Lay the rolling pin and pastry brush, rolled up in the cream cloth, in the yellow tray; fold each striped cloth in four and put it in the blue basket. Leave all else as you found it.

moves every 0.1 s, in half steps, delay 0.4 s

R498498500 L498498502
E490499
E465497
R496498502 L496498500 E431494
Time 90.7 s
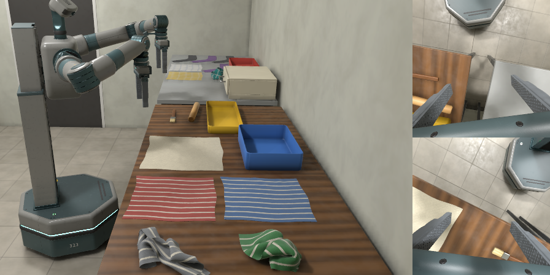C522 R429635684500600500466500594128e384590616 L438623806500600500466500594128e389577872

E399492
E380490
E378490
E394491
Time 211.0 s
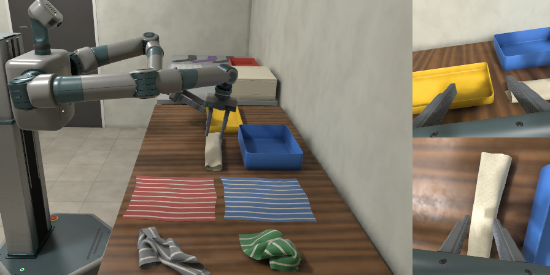C522 R511654630484599500599516500050e447587588 L502640688587549499500498400109e426579767

hold
hold
R496498497
R497498495
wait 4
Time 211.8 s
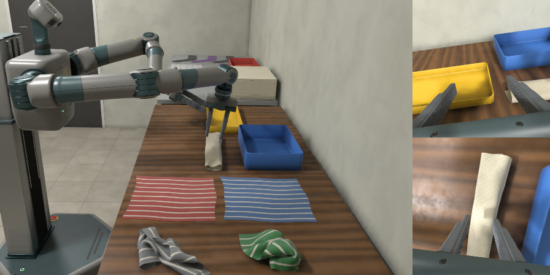C522 R511654630484599500599516500050e447587588 L502640688587549499500498400109e426579767

R500512500501500496500
R506524499501502494500
R510536500499502492500
R514536498499504492500
R508526499499502492500
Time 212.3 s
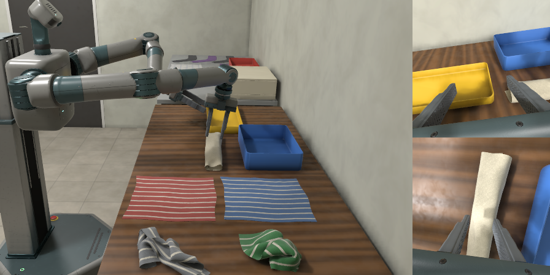C522 R511654629484599500599516500050e447587588 L502640688587549499500498400109e426579767

hold
hold
R498498498
hold
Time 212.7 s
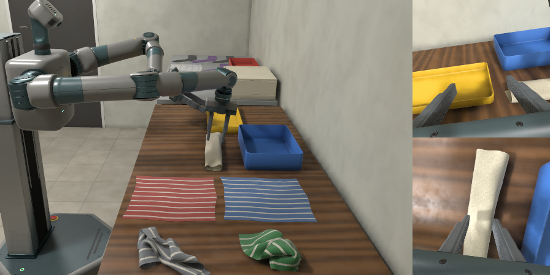C522 R514660629488599500599512498050e447590587 L502640688587549499500498400109e426579767

hold
hold
R496500497
R496502497
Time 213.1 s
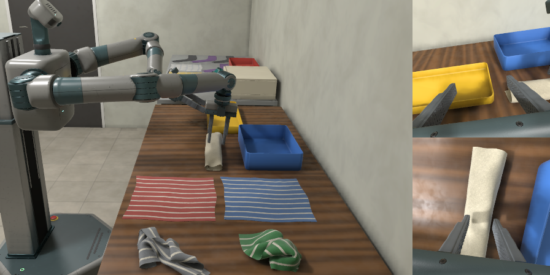C522 R514661630490600500599510498050e447590586 L502640688587549499500498400109e426579767

R496506497
R496508499
R496510499
R498510500
R498512498
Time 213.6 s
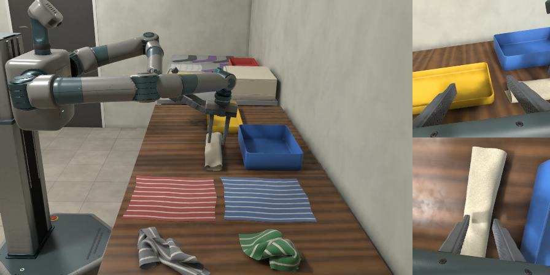C522 R514661630490599500599510498050e447590586 L502640688587549499500498400109e426579767

R498512498
R496512497
R496512497
R496512497
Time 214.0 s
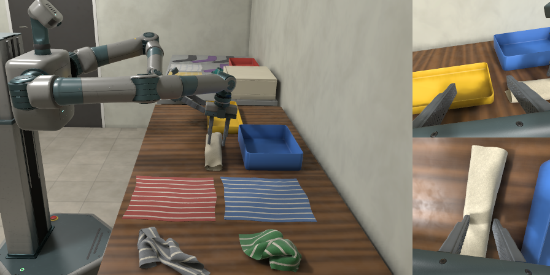C522 R514663630490599500599510498050e447592586 L502640688587549499500498400109e426579767

R498514498500502502500
R498512498
R498512500
hold
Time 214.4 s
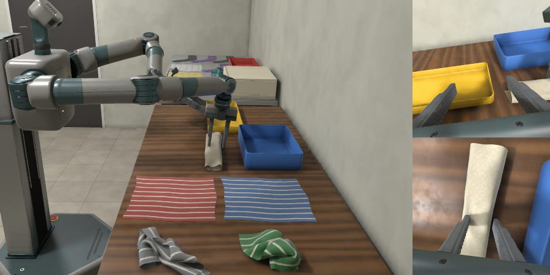C522 R514665630490599500599510498050e447593586 L502640688587549499500498400109e426579767

hold
hold
hold
hold
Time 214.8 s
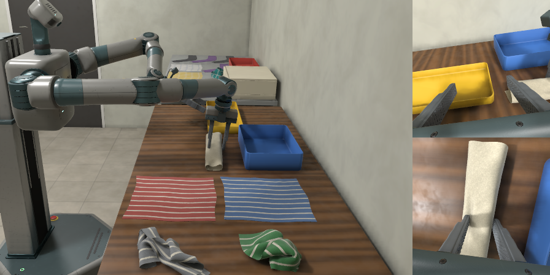C522 R514668629489599500599511497050e447594587 L502640688587549499500498400109e426579767

hold
hold
R496498497500500498492
hold
hold
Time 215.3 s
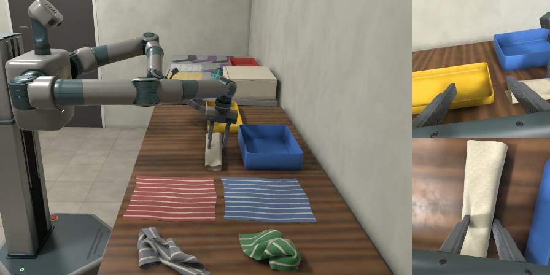C522 R514668630489599500599511497050e447594587 L502640688587549499500498400109e426579767

hold
R500506498500500500492
hold
R500508498500500500492
hold
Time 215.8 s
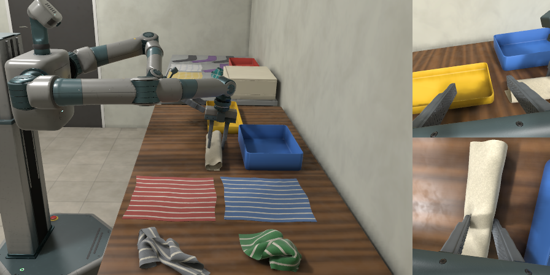C522 R514667630489599500599511497046e447594587 L501640688587548499500498400109e426579767

hold
hold
hold
hold
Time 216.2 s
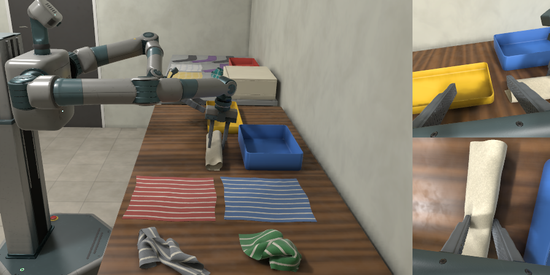C522 R514667630488599500599512497046e447594588 L502640688587548499500498400109e426579767

R498508498500498498492
hold
R500508498
R500504498500500498492
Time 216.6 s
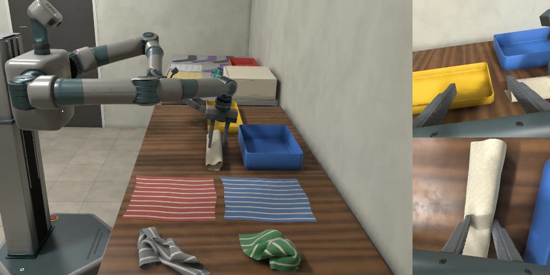C522 R514667630488599500599512497044e447594588 L502640688587548499500498400109e426579767

R498500498
R498496498
R494492497
R492488497500500498492
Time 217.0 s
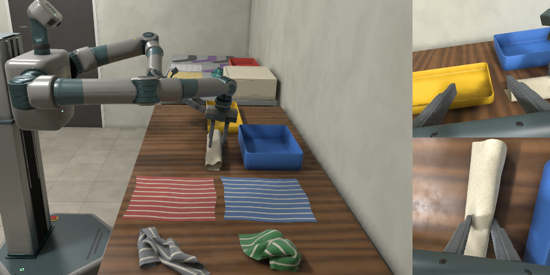C522 R514666630488599500599512498039e447594588 L502640688587548499500498400109e426579767

R490486498
R490486498
R492488499
R494492499500500500492
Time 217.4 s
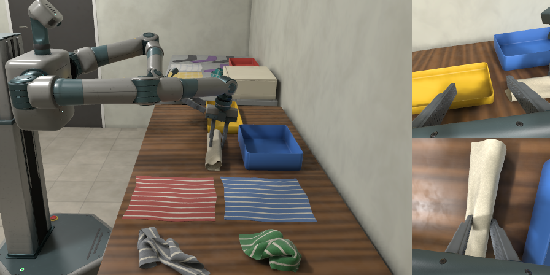C522 R514666630489599500599511498037e447593586 L502640688587549499500498400109e426579767

hold
hold
hold
R492494499501500496500
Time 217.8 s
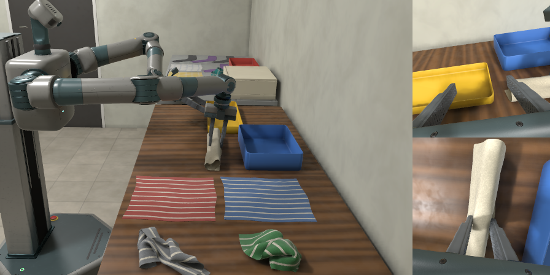C522 R513664630489599500599511498036e447592585 L502640688587549499500498400109e426579767

R486492498501500492500
R480490497501500484500e495474444
R474490496501500480500
R470490497502500478500
R466492498501500480500
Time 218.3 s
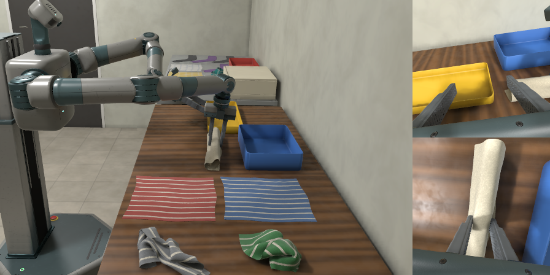C522 R513664630491600500600509498036e447591582 L502640688587549499500498400109e426579767

R466494498501500480500
R465496500501500480500
R468498499499500480500
R468498499499500480500
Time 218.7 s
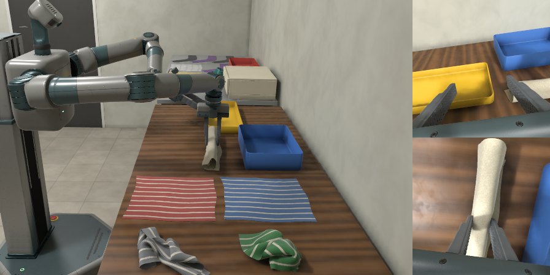C522 R508663629503600500600497498035e445585570 L502640688587549499500498400109e426579767

R468498499499500480500
R468498499501500480500
R468502499501500480500
R468502499501500480500
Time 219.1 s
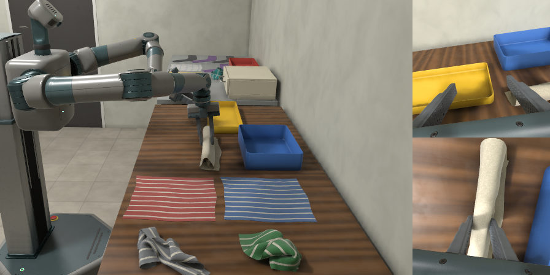C522 R503663629515599500599485498035e443582562 L502640688587549499500498400109e426579767

R472500499501500482500
R476498500501500484500
hold
hold
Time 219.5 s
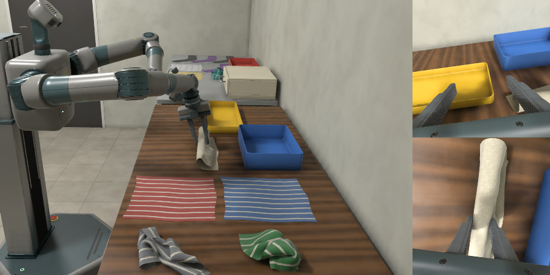C522 R499663629527596500596473498035e441580556 L502640688587549499500498400109e426579767

hold
hold
hold
hold
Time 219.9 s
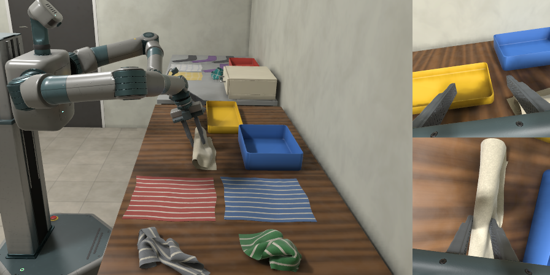C522 R496663629534594500594466498035e440579553 L502640688587549499500498400109e426579767

R496498499
R496500499
R496502499500500498500
R496502499
R494504499
R494504499
R494504499
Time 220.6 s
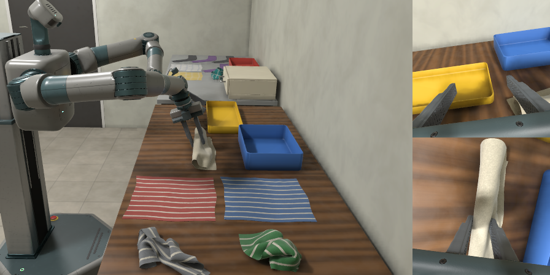C522 R496664629534594500594466498035e440579553 L502640688587549499500498400109e426579767

R494504499
R494504499
R494504499498500498500
R496504499
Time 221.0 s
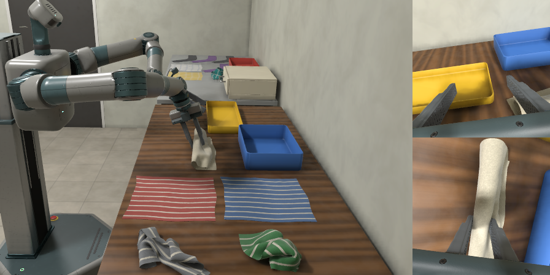C522 R495665629534594500594466497035e440580553 L502640688587549499500498400109e426579767

R496504499
R496504499
R496504499
R496506499
